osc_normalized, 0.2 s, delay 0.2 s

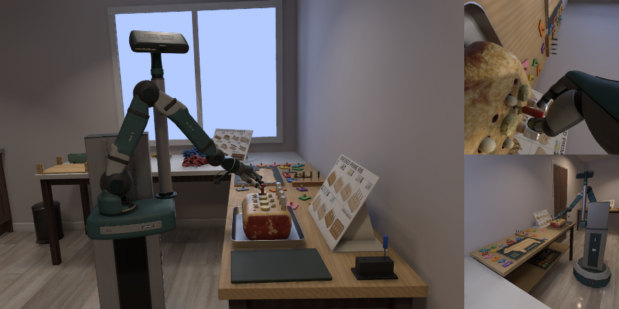R -1 568 165, 45 64 -62, -82 58 0, 13, tips 15 27 124, 15 67 125, 7 43 69. Base. Camera 1293 188 559, -96 19 -19, 20 98 -3

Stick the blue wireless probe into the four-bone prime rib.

[0.000, 0.002, 0.080, 0.000, 0.000, 0.000, 0.69, 0.000, -0.019, 0.000, 0.003, 0.011, 0.000, 0.000, 0.005, 0.010, 0.000, 0.000, 0.000]
